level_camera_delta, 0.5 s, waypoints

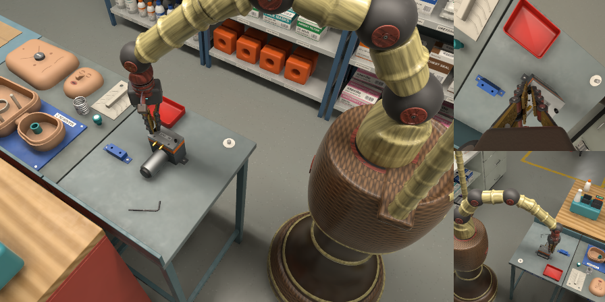R -239 903 753, 0 100 0, 99 0 11, 8. Base. Camera 1017, 0 81 58, 100 1 0

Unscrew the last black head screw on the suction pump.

R495500495500366500498 B500500500
